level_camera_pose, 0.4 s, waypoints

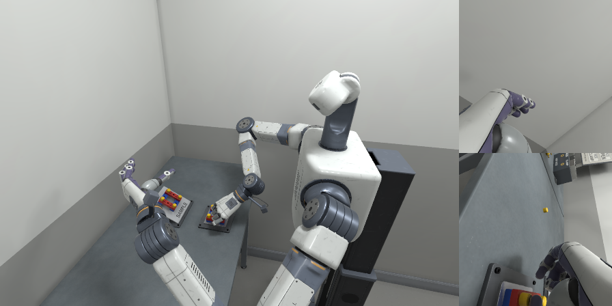R -46 740 767, -48 82 33, -61 -4 -79, 12, tips 14 28 104, 17 67 108, 7 44 74, -10 40 66, -21 39 59. L -215 358 568, 19 -13 97, 97 14 -17, 96, tips 15 12 123, 21 -106 124, 4 -106 125, -13 -107 122, -28 -104 102. Camera 784, 0 48 88, 100 0 0
R488685442452582533439496421012t500500500i500500500m500500500r500500500l500500500 L446589392519487597597514483096t500500500i500500500m500500500r500500500l500500500

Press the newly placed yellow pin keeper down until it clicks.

R488686442453582533439496421015t506497504r500500499 L446590392519487597598514483096
